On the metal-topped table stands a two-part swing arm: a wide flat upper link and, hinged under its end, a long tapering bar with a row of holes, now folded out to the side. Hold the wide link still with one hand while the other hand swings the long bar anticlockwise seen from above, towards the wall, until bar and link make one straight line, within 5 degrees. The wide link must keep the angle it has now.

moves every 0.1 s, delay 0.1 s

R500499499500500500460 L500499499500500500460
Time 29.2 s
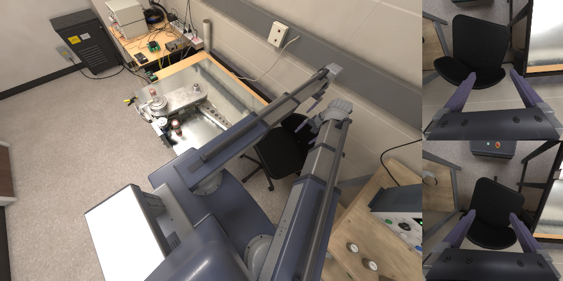C563 R626673339500600500440500580080e611610318 L638673391500600500440500580080e618610376

R497499502501499498460 L494499501500499498460
R493499507502496495460 L485498503501497495460
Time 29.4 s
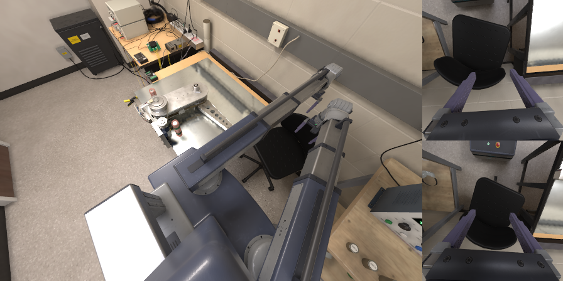C563 R626673339500600500440500580079e611610318 L638673391500600500440500580080e618610376

R486498514505493492460 L472498507502495491460
R482496520507490489462 L462496509503492487460
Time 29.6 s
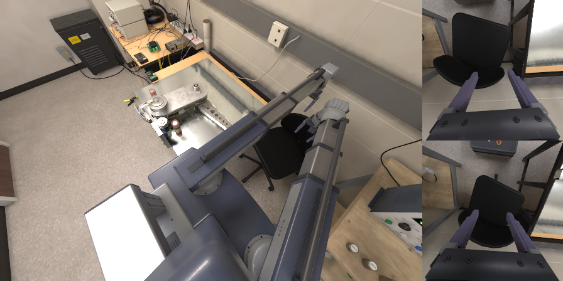C563 R624673341504600501438501578061e609610318 L635673392504600501438502579065e614610376

R479494524508488486500 L456494511503490485460
R479492524508488486500 L456493512503490485460
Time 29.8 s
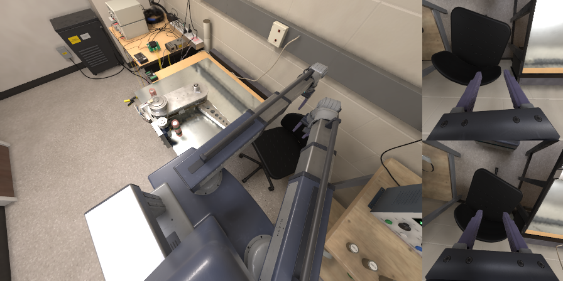C563 R620672345512599507432503574043e602610318 L627672394514599503434507575047e603610376

R479490524509488486500 L457492512503490486460
R479489525509487486500 L457491512504489487467
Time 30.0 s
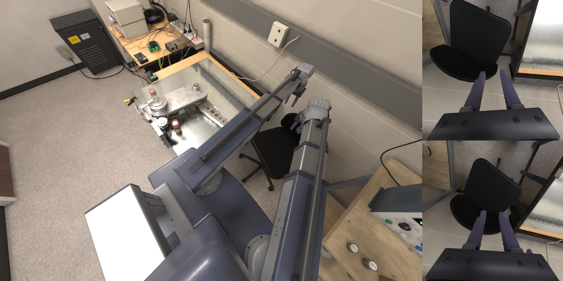C563 R616671350520597514427506568028e594610319 L618671397523597506430512570029e590610375

R478487525509487487500 L458490511504489488500
R478485525510487487500 L457489512504488488500
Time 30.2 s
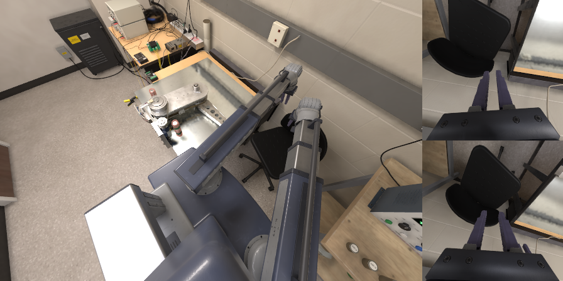C563 R612669355528594521422509562028e587610318 L610670399531595510426517565011e577610374

R478483525510487487500 L458488512504488488500
R477482525510487487500 L459487512504488489500
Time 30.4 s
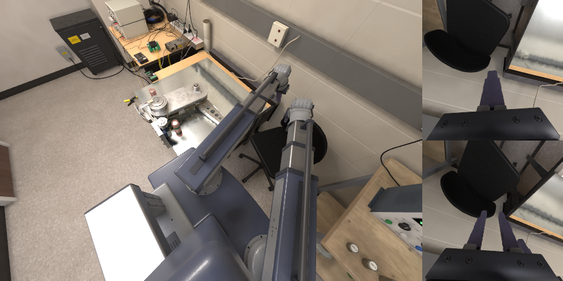C563 R608666360534589530418513555028e580610318 L602668402538591516423522559000e565610373

R477481525510487488500 L460487511504489489500
R477479525510487488500 L460487512504488490500
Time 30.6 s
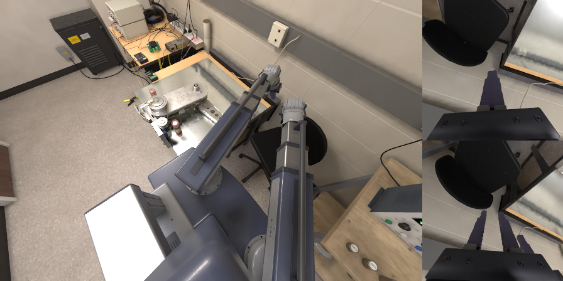C563 R603663366538584539414517548028e573610317 L593665404543588521420527554000e555610371

R477478525510487488500 L460487512504488490500
R477477525510487488500 L461487512504488491500
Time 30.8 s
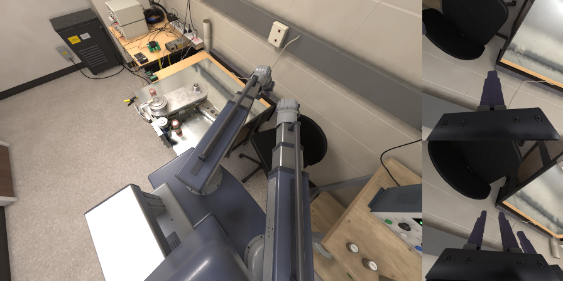C563 R599659371541577548412521542028e568610316 L585663407548584527418531548000e545610369

R476475526511487488500 L461486512504488491500
R476474525511487488500 L462486512504488491500
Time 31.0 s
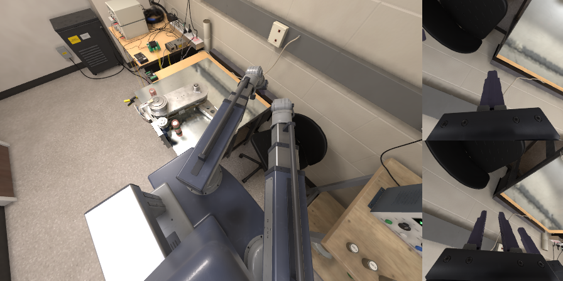C563 R594654376543570557410526535028e563610316 L577660410550580533416536542000e537610367

R475473525511487488500 L462486513504488492500
R475472525511487488500 L462486514504488492500
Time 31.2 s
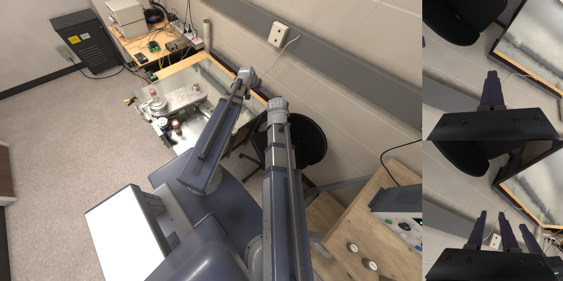C563 R589650381543563565410531529028e559610316 L570658412552576539416540536000e529610365

R474471526511487488500 L462486515504488492500
R474471525511487488500 L463487515504488493500
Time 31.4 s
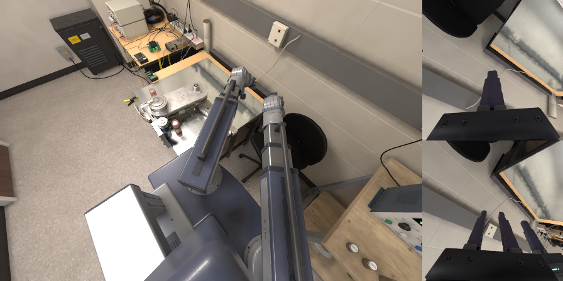C563 R583643388541552575411539523028e554610316 L560655416553571547415545528000e519610363

R474471525511487488500 L463487516504488493500
R474470525511487488500 L463487516504488493500
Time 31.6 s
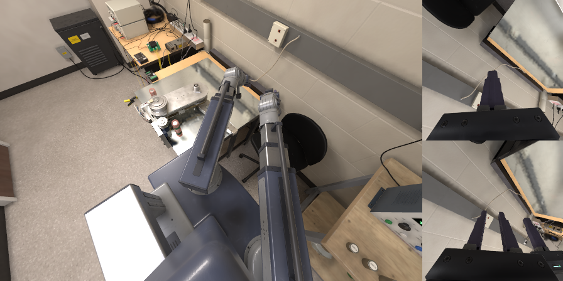C563 R579639392539545580412543519028e552610316 L555653418553568551415548524000e516610362

R473470525511487488500 L464487517504488493500
R472470525511486489500 L464487517503489493500
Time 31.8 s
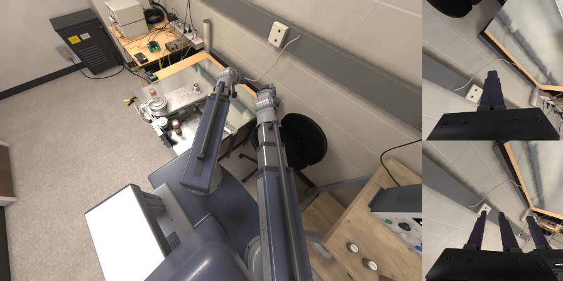C563 R572632399534534588415551513028e549610318 L545650423551563559416552517000e508610362

R472470525511486489500 L464488516503489494500
R473471525511487488500 L463488515503489494500
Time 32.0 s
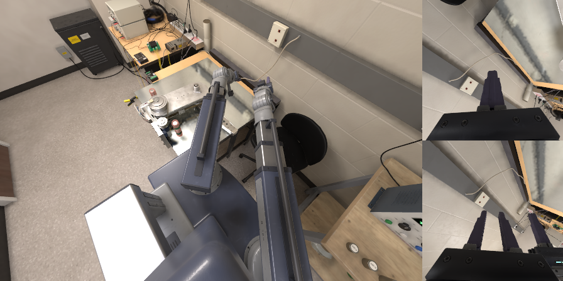C563 R568628403529527592417555510028e548610319 L540648426550560562418555513000e506610362

R472471525511487488500 L464488514503489494500
R471472525511487488500 L464489513503489494500
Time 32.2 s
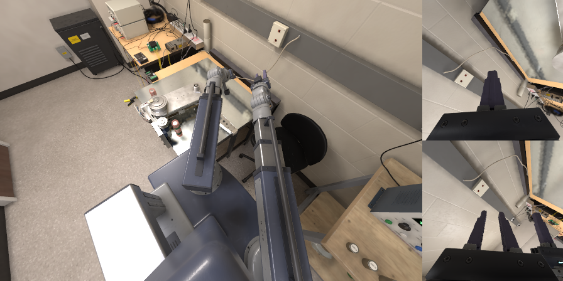C563 R562622408523519596421561507028e547610322 L532646429548557567419559508000e501610362

R470473525511487488500 L464489512503490495500
R470474525510487488500 L464489511503490495500
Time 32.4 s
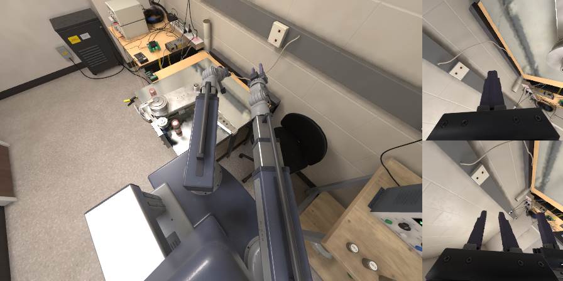C563 R555616414513508599427569504028e545610327 L523644432544553572422562502000e494610362

R470475525510487488500 L465490510503491495500
R470477525510486488500 L466490509503491495500
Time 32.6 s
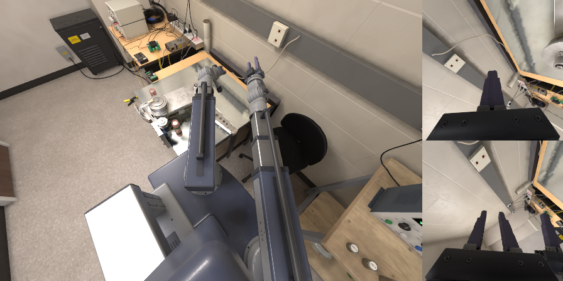C563 R550612418507503600432573503028e545610329 L518642434542551575424564500000e492610362

R470479524510486487500 L467491507503491495500
R470481524509486487500 L467491506502491495500
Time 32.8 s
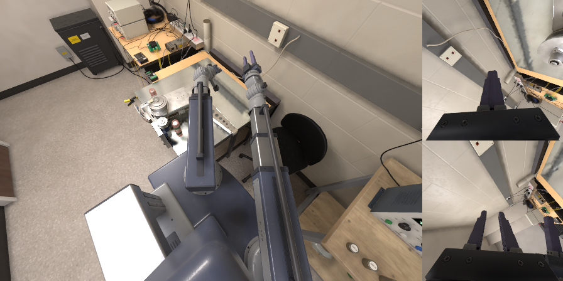C563 R544608424497496600438578501028e545610334 L511641436540548578426567496000e488610362

R470483524509486488500 L468491505502492496500
R469484524509486488500 L469491504502492496500
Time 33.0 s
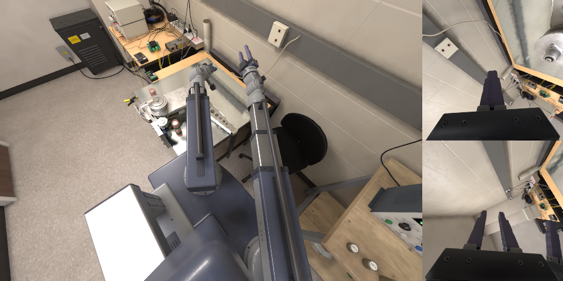C563 R538605429488491599445584501028e545610340 L504639437536546581429570493000e485610361

R469488524509486488500 L471492503502492496500
R468490524508485488500 L471492502502492496500
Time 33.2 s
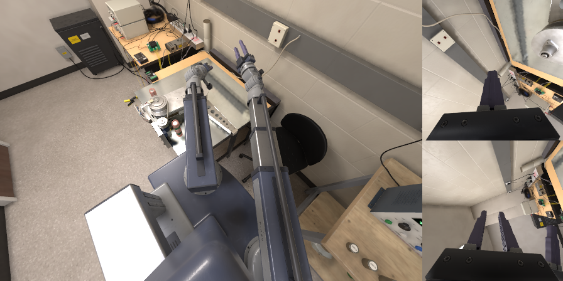C563 R531602434477487597453588501028e545610346 L498638438533544584431572490000e481610361

R468493524508485488500 L472493501502493496500
R468495524507485488500 L474493501502494496500
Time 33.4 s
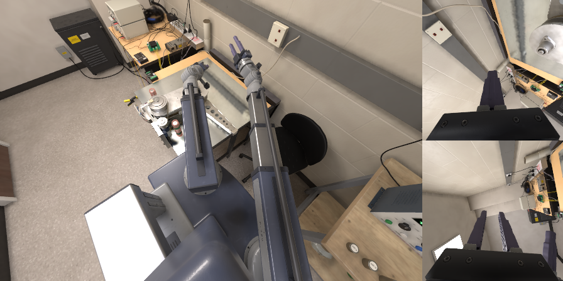C563 R525601439466484593460592501028e545610353 L492636439530541586434574488000e478610360

R469497523507485488500 L475493500502494496500
R469499523507484488500 L476494500501494496500
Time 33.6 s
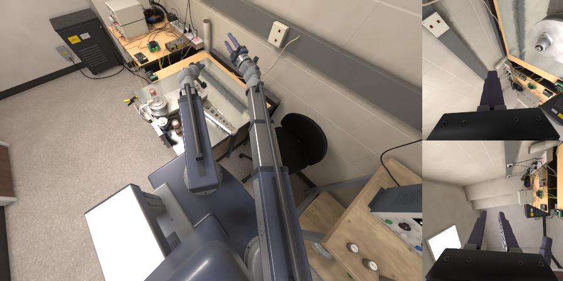C563 R518600444456483588468595502028e545610361 L487635439528540587437576486000e475610360

R470502522506484488500 L478494499501495497500
R470505522505484488500 L479494499501495497500
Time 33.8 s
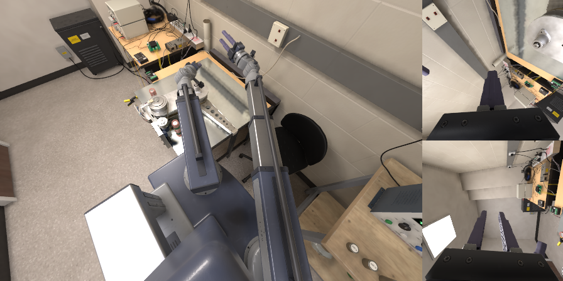C563 R512600449445484582476597503028e545610370 L482635439526538589440578484000e472610359

R472506520505485489500 L481494498501496497500
R476506517504487491500 L485495498501496497500
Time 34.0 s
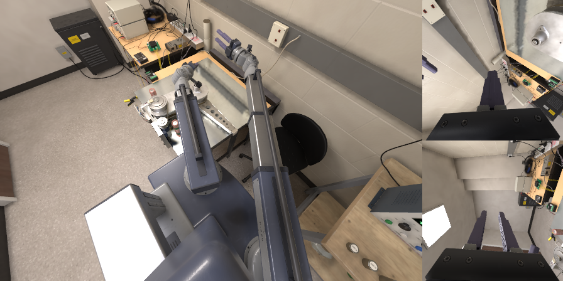C563 R506602453435486575483599504028e546610379 L478634439524537590442579483000e470610358

R482505513503490493500 L489496498
R487504509502492495500 L493497499501498499500
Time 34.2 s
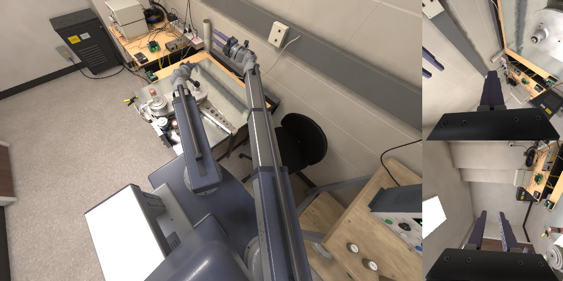C563 R501603457429488569489599506028e545610387 L475633439522536591444581482000e468610358

R492502505501495497500 L496497499
hold
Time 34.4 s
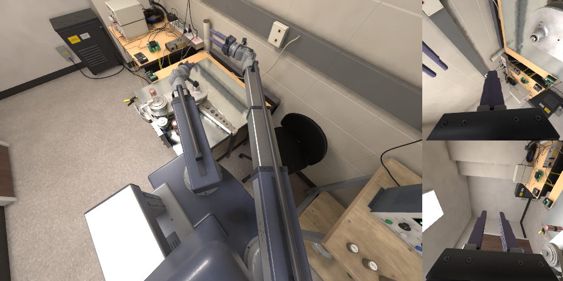C563 R499604459425489565492599507028e545610392 L473633439522536591444581482000e467610357

hold
hold
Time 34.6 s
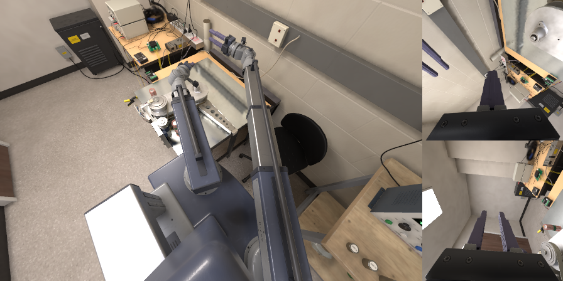C563 R498604459424490564492599506028e545610393 L473633439521535591444581482000e467610357

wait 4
R502497499 L502498498
hold
L501498499
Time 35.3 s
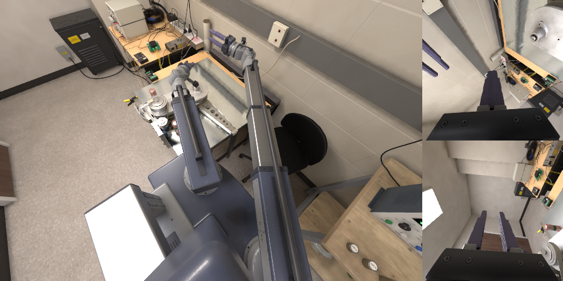C563 R498604459424490565492599507028e545610393 L473633438521535591444581482000e467610357

hold
hold
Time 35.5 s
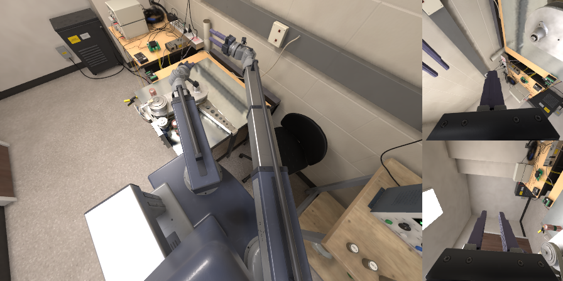C563 R498604459424490565492599507028e545610393 L473633438521535591444581482000e467610357

hold
R501500499 L501501499
R501504499e499505500 L501504499e500505500
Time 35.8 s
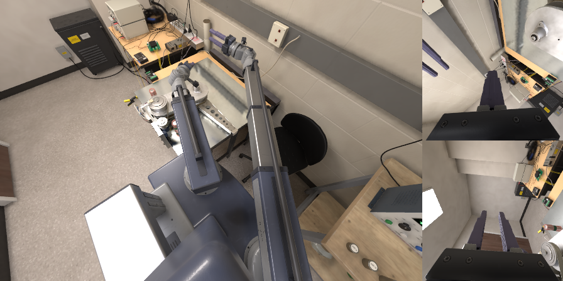C563 R498604459424490565492599507028e545610393 L473633438521535591444581482000e467610357

R501509499e499510500 L501508499e500510500
R501513499e499515500 L501513499e500515500
